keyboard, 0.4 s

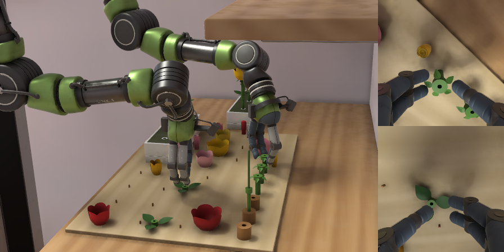R -30 491 1113, -1 100 -3, -26 -3 -97, 21, tips 0 -20 146, 12 18 146, -12 18 146. L 166 490 1211, 1 100 0, 36 0 -93, 30, tips 0 23 145, 12 -24 147, -12 -24 146. Base. Camera 546, -1 32 95, 100 4 0

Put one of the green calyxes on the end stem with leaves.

L> x9 thumb 0 -4 0 index 0 5 0 middle 0 5 0
